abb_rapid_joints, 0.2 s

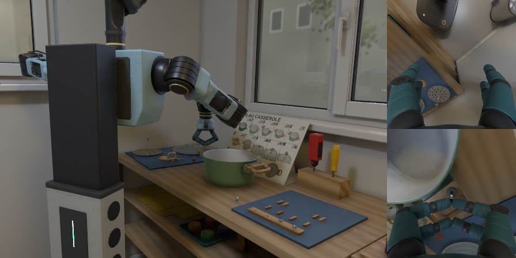R joints 57 23 -59 79 -123 98 111, 530 -122 126, 0 0 -100, -42 91 0, 1, tips 19 -8 109, 19 9 109, -19 7 108, -19 -7 108. L joints 135 80 -124 132 -77 93 158, 350 288 288, -1 0 -100, -30 95 0, 112, tips 19 66 131, 19 -66 131, -19 -66 131, -19 66 131. Torso joints 741. Base. Camera -799 -678 446, 89 42 -16, 42 -91 1
T_ROB_R: MoveAbsJ [57.0,23.1,-59.3,79.0,-122.9,98.1,110.6], vmax, fine, tool0;
T_ROB_R: g_MoveTo 0.6;
T_ROB_R: Set_thumb [18.6,-8.3,109.3];
T_ROB_R: Set_index [18.6,8.5,109.1];
T_ROB_R: Set_middle [-18.6,7.2,107.9];
T_ROB_R: Set_ring [-18.6,-7.0,107.9];
T_ROB_L: MoveAbsJ [134.8,79.9,-123.8,131.9,-77.5,93.1,157.7], vmax, fine, tool0;
T_ROB_L: g_MoveTo 111.7;
T_ROB_L: Set_thumb [18.6,66.1,131.0];
T_ROB_L: Set_index [18.6,-66.1,131.0];
T_ROB_L: Set_middle [-18.6,-66.1,131.0];
T_ROB_L: Set_ring [-18.6,66.1,131.0];
Set_torso [740.8];
Set_base [0.0,0.0,0.0];

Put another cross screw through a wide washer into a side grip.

T_ROB_R: MoveAbsJ [56.3,23.5,-59.5,79.5,-123.2,97.5,110.8], vmax, fine, tool0;
T_ROB_R: g_MoveTo 0.0;
T_ROB_R: Set_thumb [18.6,-6.6,107.8];
T_ROB_R: Set_index [18.6,6.4,107.7];
T_ROB_R: Set_middle [-18.6,6.8,107.4];
T_ROB_R: Set_ring [-18.6,-6.5,107.4];
Set_base [0.0,0.2,0.0];
